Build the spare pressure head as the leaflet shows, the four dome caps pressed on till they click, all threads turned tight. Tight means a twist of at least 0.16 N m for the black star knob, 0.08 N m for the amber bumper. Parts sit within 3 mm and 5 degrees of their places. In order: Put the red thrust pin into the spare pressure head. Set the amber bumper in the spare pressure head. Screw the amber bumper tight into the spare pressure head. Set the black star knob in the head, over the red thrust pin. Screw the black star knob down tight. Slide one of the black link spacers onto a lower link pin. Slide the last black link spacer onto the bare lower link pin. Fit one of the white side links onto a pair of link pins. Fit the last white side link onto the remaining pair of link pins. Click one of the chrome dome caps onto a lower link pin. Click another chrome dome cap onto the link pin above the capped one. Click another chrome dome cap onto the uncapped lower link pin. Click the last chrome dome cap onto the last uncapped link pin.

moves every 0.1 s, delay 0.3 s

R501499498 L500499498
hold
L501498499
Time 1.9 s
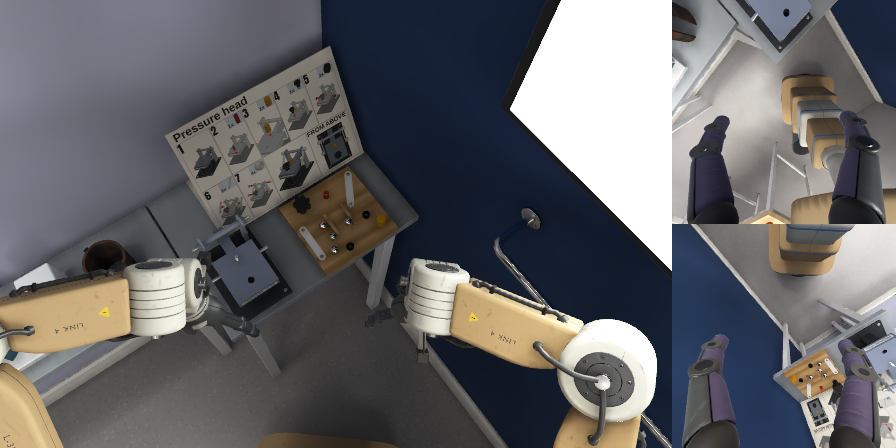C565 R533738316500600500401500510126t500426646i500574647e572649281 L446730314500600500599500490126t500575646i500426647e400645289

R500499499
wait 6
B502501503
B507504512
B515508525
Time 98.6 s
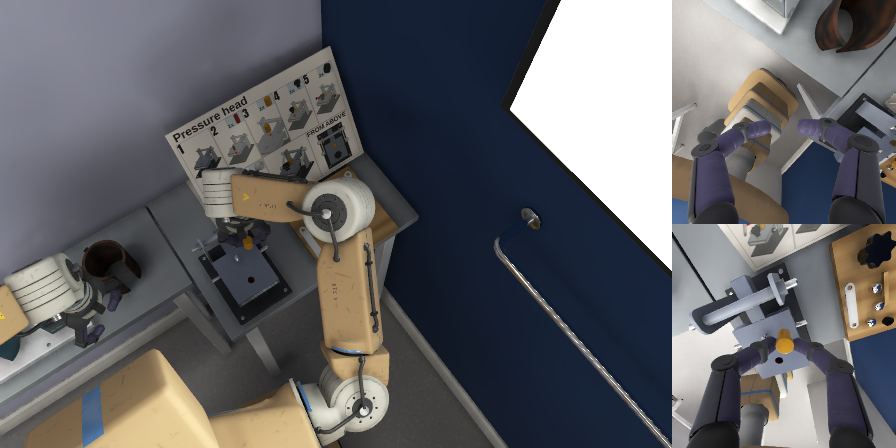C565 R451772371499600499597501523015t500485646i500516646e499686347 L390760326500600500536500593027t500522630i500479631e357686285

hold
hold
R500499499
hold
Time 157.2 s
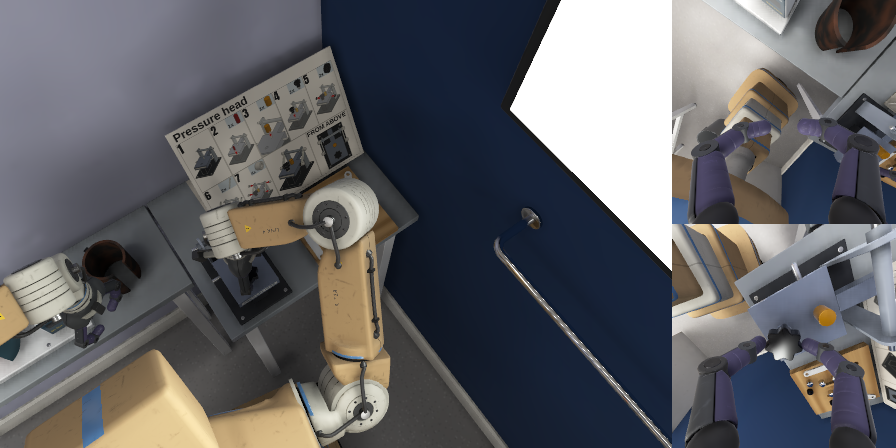C565 R454776355501600500492500600040t500472646i500528647e502680343 L390760326500600500536500593027t500522630i500479631e357686285

R500498499500544500500t500519494i500473491
R500498499500555500500t500517495i500475492
R500498499501556500500i500476492
R500499499501556500500t500516495i500478493e500505504
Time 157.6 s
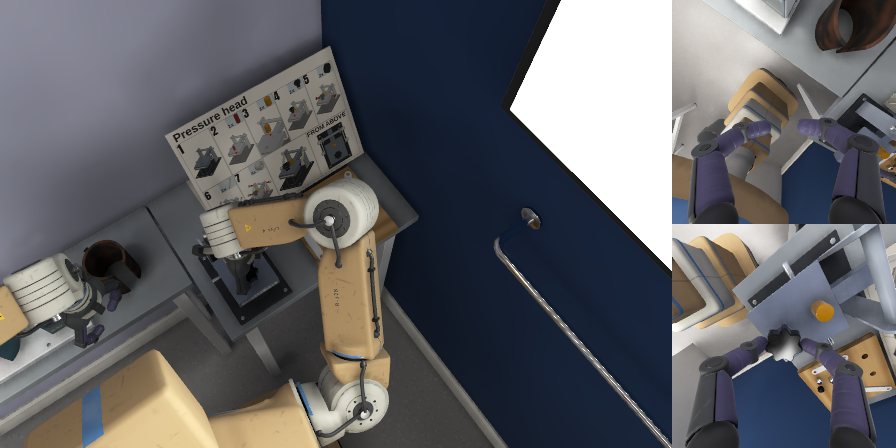C565 R454776355501600499514501599037t500473646i500526646e503681343 L390760326500600500536500593027t500522630i500479631e357686285

R500499499500557500500t500515495i500479493
R500498499500558500500t500514496i500480494
R500498499500558500500
R500499499500558500500i500481494
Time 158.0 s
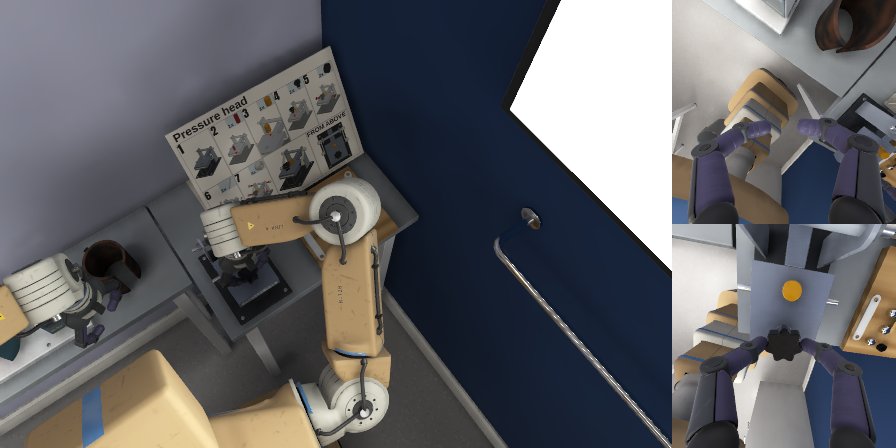C565 R454776355500600499582500557037t500473646i500526646e504684346 L390760326500600500536500593027t500522630i500479631e357686285

R500499499500557499500e499505503
R500498499500557499500
R500498499500556500500t500513496
R501499499500557500500
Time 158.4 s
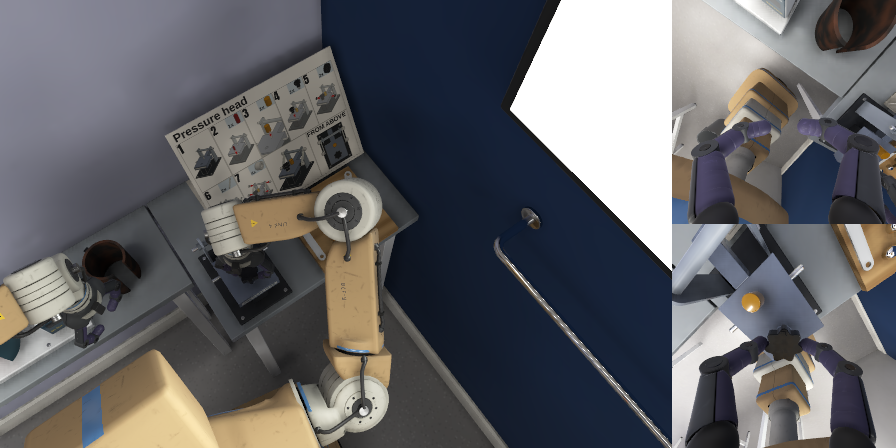C565 R454776355499600499597501477037t500473646i500527646e505687348 L390760326500600500536500593027t500522630i500479631e357686285

R501499499500558500500e499503502
R500499499500557499500e497496498
R500499499500557499500
R500498499500557500500
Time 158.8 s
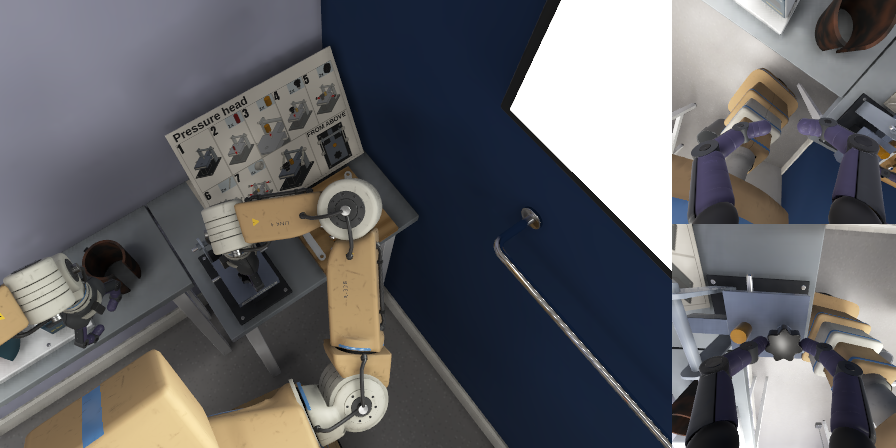C565 R454776355499600499549500413037t500473646i500527646e506690349 L390760326500600500536500593027t500522630i500479631e357686285

R501498499500557500500e498500500
R501499499500557500500e497496498
R500499498500557499500
R500498498500556500500t500513496i500479493e497502501
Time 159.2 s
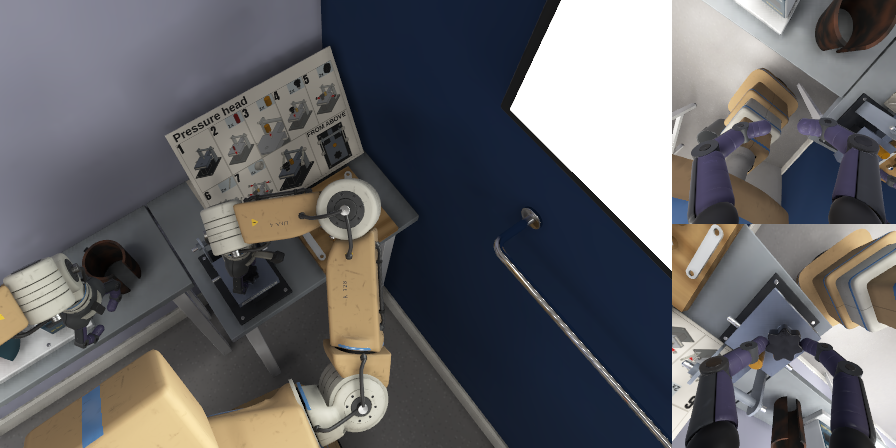C565 R454776355499600500469500405037t500473646i500527646e506690349 L390760326500600500536500593027t500522630i500479631e357686285

R500499499500558500500e497498498
R500499499500557500500t500514496
R500498499500558500500i500478493
R500498499500557500500e497499499
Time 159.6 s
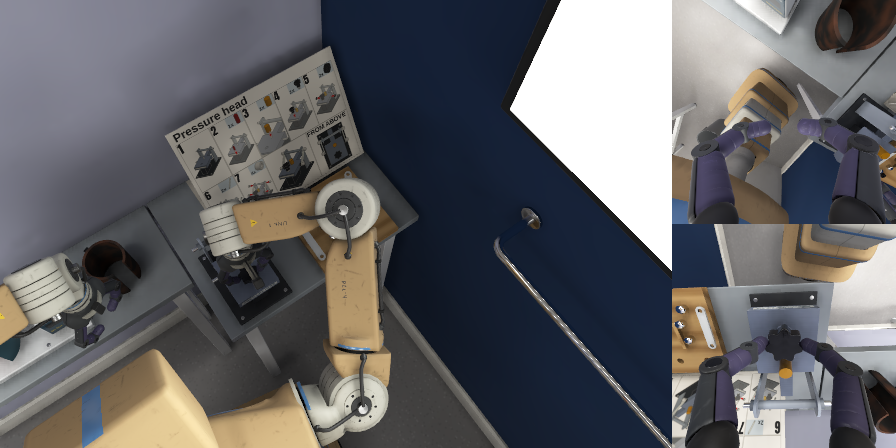C565 R454776355500600501409500458037t500473646i500527646e505689349 L390760326500600500536500593027t500522630i500479631e357686285

R500499499500556500500
R500499499500556500500e497500500
R500498499500551500500
R500498499500533500500
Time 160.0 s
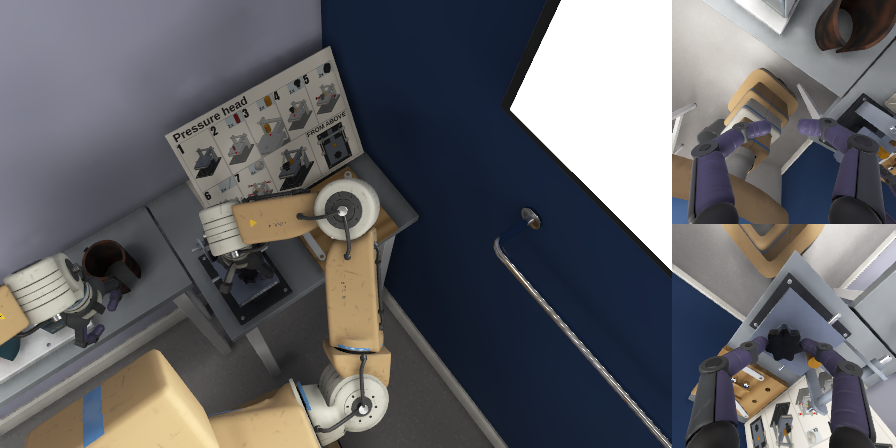C565 R454776355500600500408500540037t500473646i500527646e505689349 L391760326500600500536500593027t500522630i500479631e357686285

R500499499500512500500i500480494
hold
hold
Rt500507498i500490497
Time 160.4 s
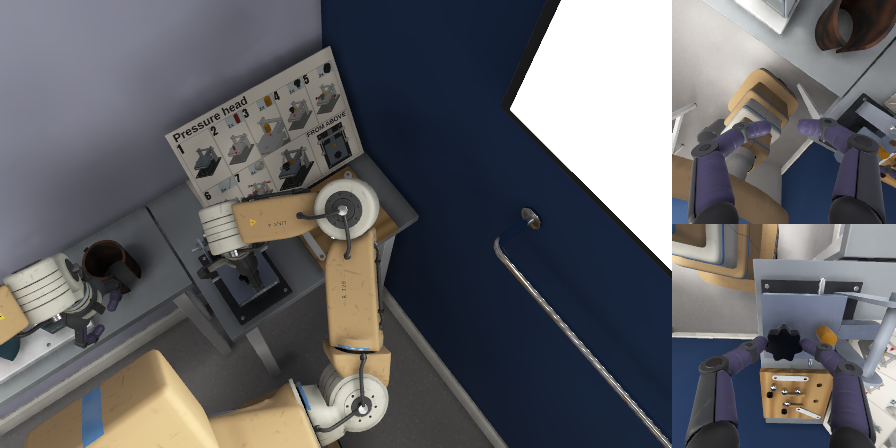C565 R454776355500600500446500584037t500473646i500526646e505690349 L390760326500600500536500593027t500522630i500479631e357686285

R500498499500499500500t500499500i500499500
R500498499500498500500t500498500i500502500
R500499498501497500500t500496500i500504500
R500499498501495500500t500495500i500506500
R500498498500490500500
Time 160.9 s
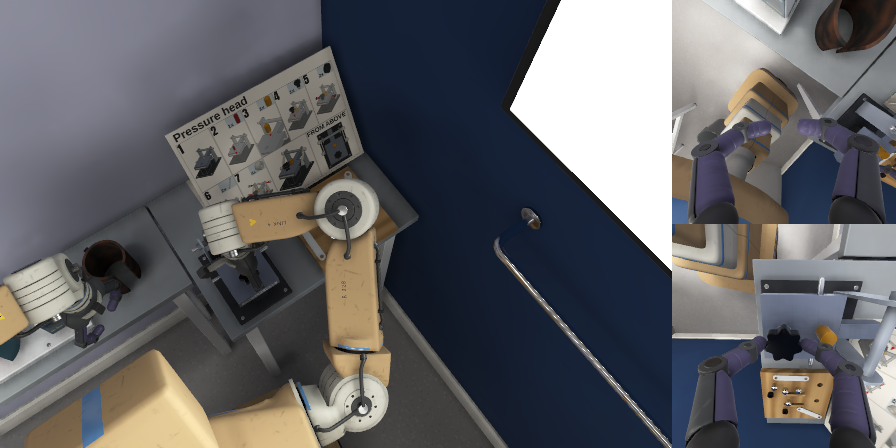C565 R454776355500600500445500584040t500471646i500527646e505690349 L390760326500600500536500593027t500522630i500479631e357686285

R500498499500471500500t500498500
R500499499500452500500i500501500
R501499498500442500500e497493496
R500499498500440500500
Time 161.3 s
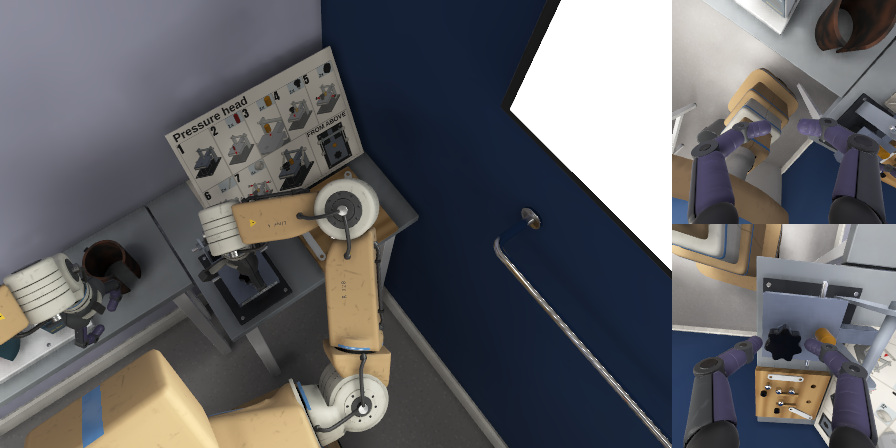C565 R454776355500600500435500576050t500466646i500533646e505690349 L390760326500600500536500593027t500522630i500479631e357686285

R500498499500440500500
R500499499500439500500
R500498499500440500500e497493495
R500498498500439500500
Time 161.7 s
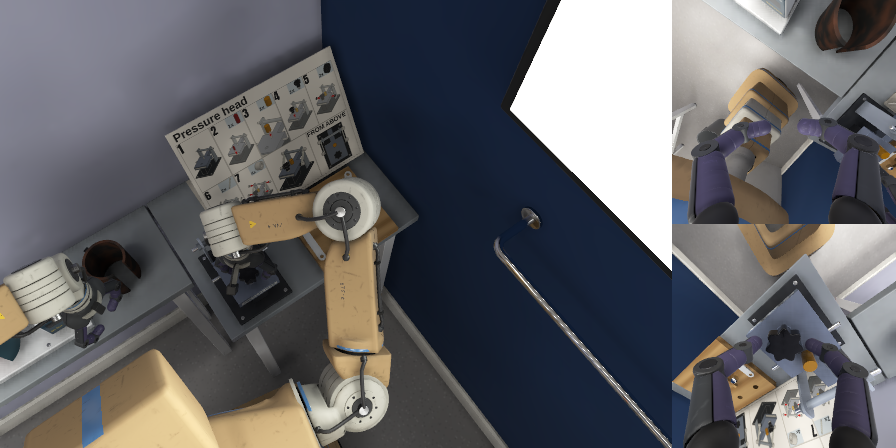C565 R454776355500600500400500502051t500466646i500533646e505687348 L391760326500600500536500593027t500522630i500479631e357686285

R500498498500440500500
R500499498500440500500e497494495
R500499499501440500500
R500498499501441500500
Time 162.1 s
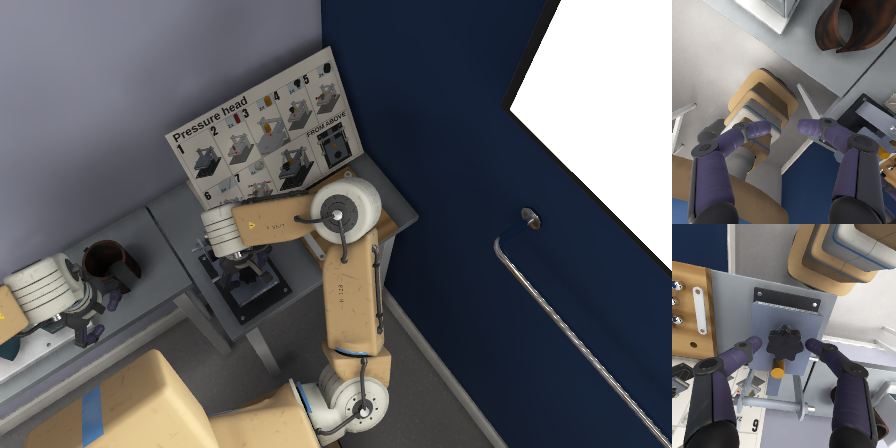C565 R454776355500600500434500425051t500466646i500533646e504684346 L390760326500600500536500593027t500522630i500479631e357686285

R500498499500439500500
R500499498500440500500e498501501
R500499498500440500500
R500499499500440500500e499503502
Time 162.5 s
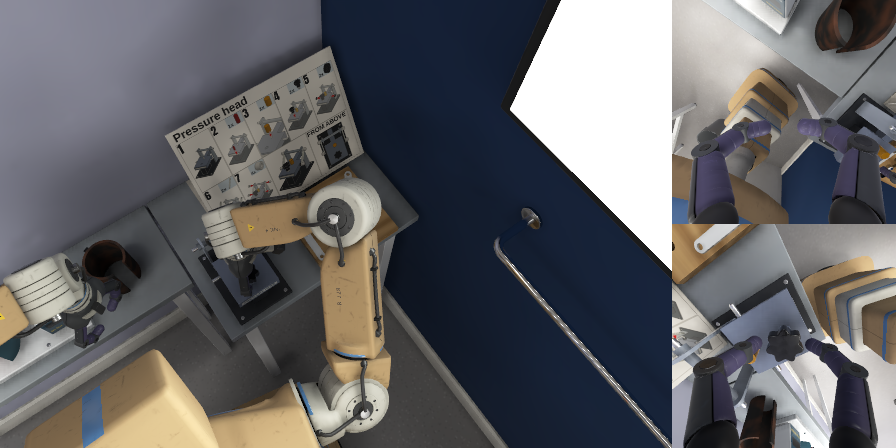C565 R454776355500600500516500401051t500466646i500533646e504682344 L390760326500600500536500593027t500522630i500479631e357686285

R500498499500439500500
R500499499500440500500
R499498499500439500500e498502502
R499499498500439500500
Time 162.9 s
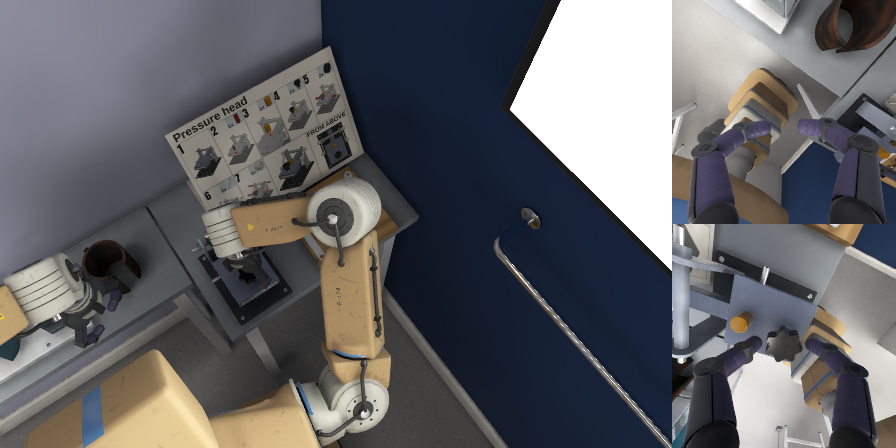C565 R454776355500600500586500448051t500466646i500533646e504682344 L390760326500600500536500593027t500522630i500479631e357686285

R500499499500439500500
R500499499500440500500e498501501
R500498498500440500500
R500498499500439500500
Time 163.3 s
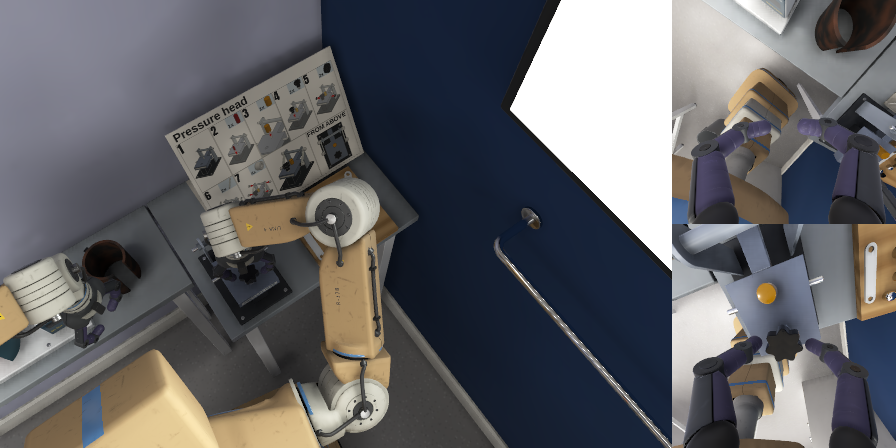C565 R454776355500600499594500534051t500466646i500533646e503682344 L390760326500600500536500593027t500522630i500479631e357686285

R500498499500440500500
R500499498500445500500
R500499498500464500500
R500499499500487500500
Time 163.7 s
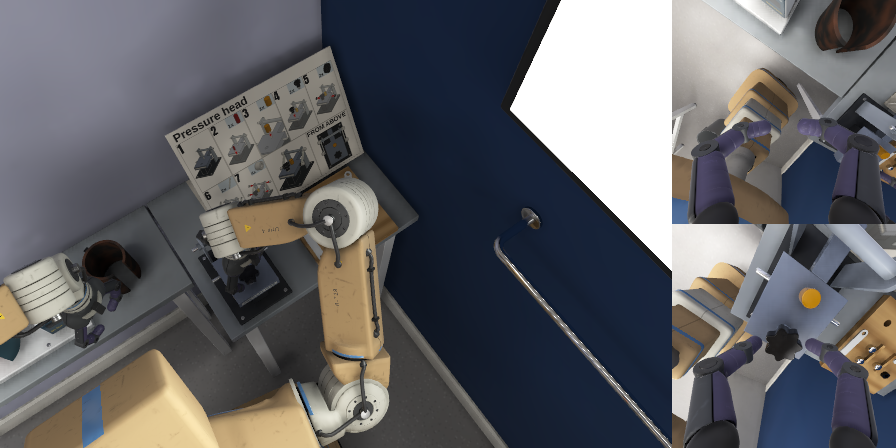C565 R454776355501600500534500594051t500466646i500533646e502681343 L390760326500600500536500593027t500522630i500479631e357686285

hold
hold
Rt500506500i500494500
Rt500512500i500488500
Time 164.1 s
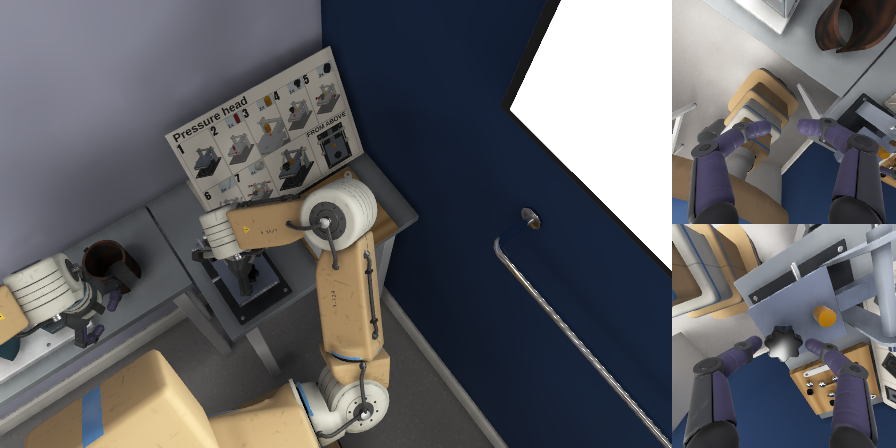C565 R454776355501600500492500600051t500466646i500533646e502679342 L390760326500600500536500593027t500522630i500479631e357686285

Rt500506500i500495500
Rt500505498i500492498
Rt500514495i500479493
Rt500523491i500467486
R500498499500503500500t500524491i500467485
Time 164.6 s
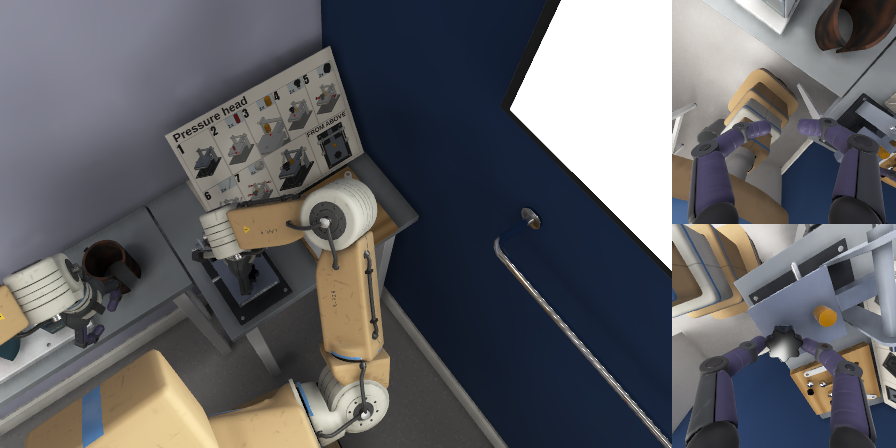C565 R454776355501600500492500600040t500472647i500528647e502680342 L390760326500600500536500593027t500522630i500479631e357686285

R500498498500523500500t500526490i500465484
R499498499500544500500i500466485
R499498499500555500500e501505504
R500498499501557500500
R500498499501557500500
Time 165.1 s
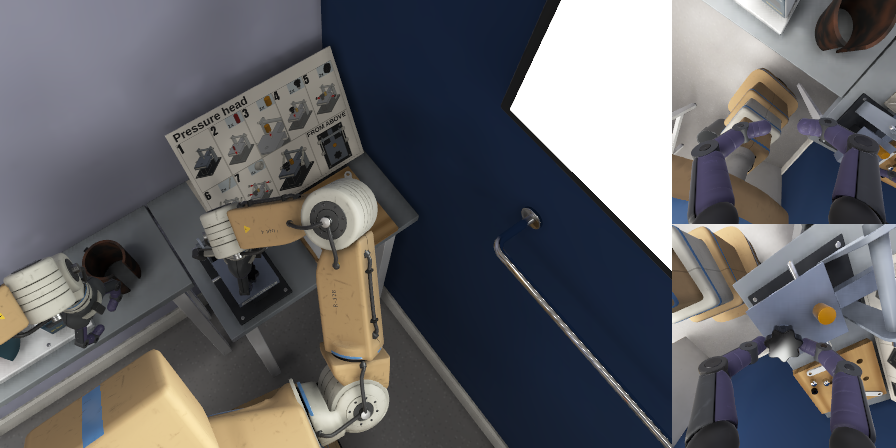C565 R454777355501600500505500600036t500473645i500525646e502680343 L390760326500600500536500593027t500522630i500479631e357686285

R499498499500557500500
R500498500500557500500
R500498500500558500500
R500498500501557500500e501505503
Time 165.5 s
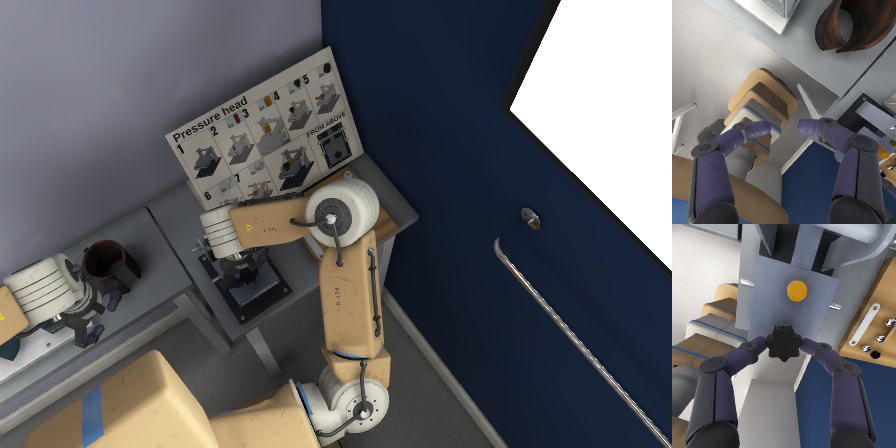C565 R454777355500600499576500565036t500473645i500525646e503683345 L390760326500600500536500593027t500522630i500479631e357686285

R500498500501557500500
R500498500501558500500
R501498500500557500500
R501498500500556500500e500505503
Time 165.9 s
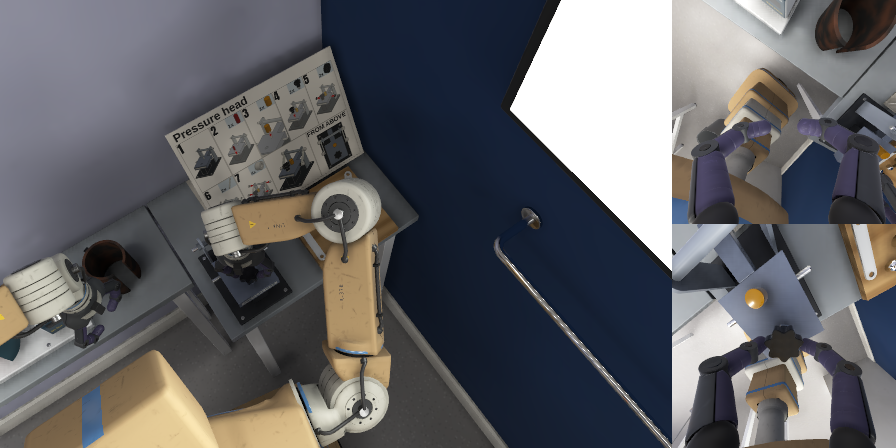C565 R454777355500600499599500489036t500473645i500525646e505686347 L390760326500600500536500593027t500522630i500479631e357686285

R501498499500558499500
R501498499500557499500
R501498499500557500500
R501498499500557500500e499498499
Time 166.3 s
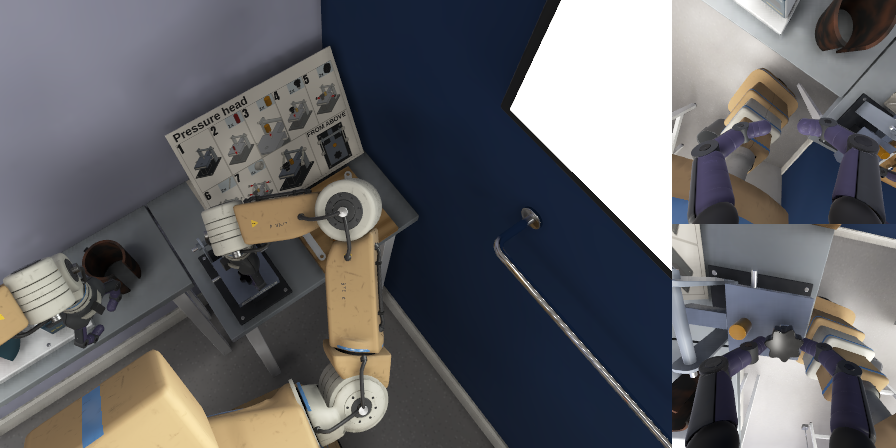C565 R454777355499600500558500419036t500473645i500526646e506688349 L390760326500600500536500593027t500522630i500479631e357686285

R501498499500557500500
R501498498500556499500e497500500
R501498498500556499500e497498499
R501498498500553500500e497496498
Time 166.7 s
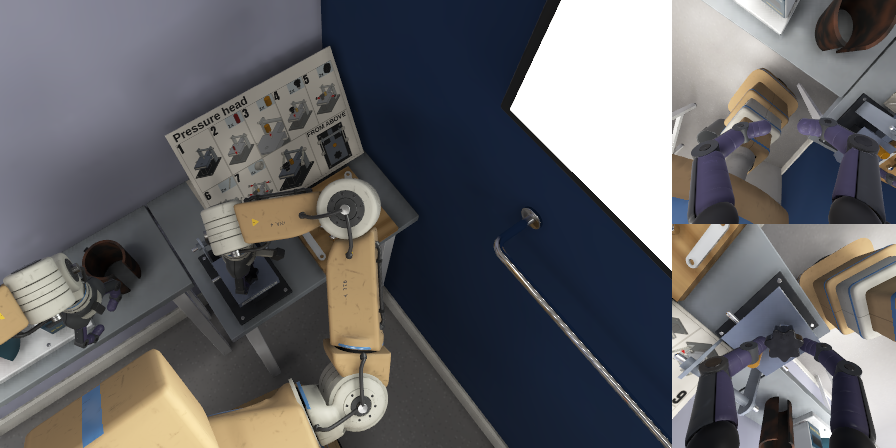C565 R453777355499600500478500402036t500474645i500526646e506690349 L390760326500600500536500593027t500522630i500479631e357686285

R501498498500546500500
R501498498500538500500
R500498498500530499500
R500498498500525499500
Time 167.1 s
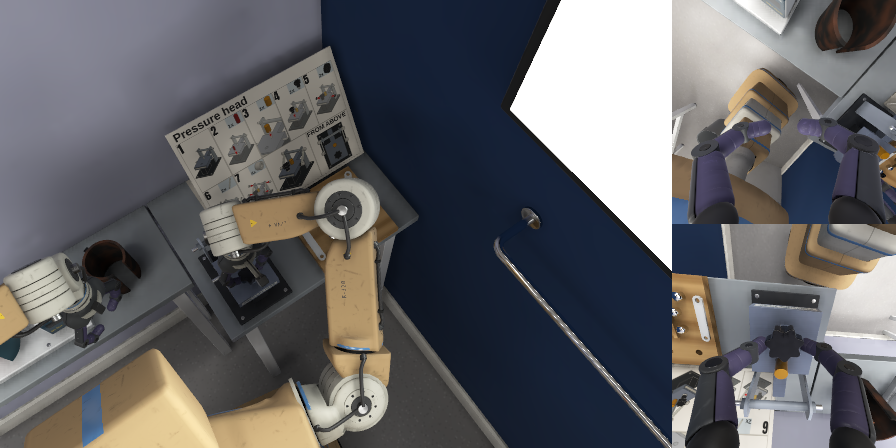C565 R454777355500600501415500447036t500474645i500526646e505689349 L390760326500600500536500593027t500522630i500479631e357686285

R500498498500520500500e498499499
R500498498500516500500
R500498498500514500500e497494496
R500498498500513500500
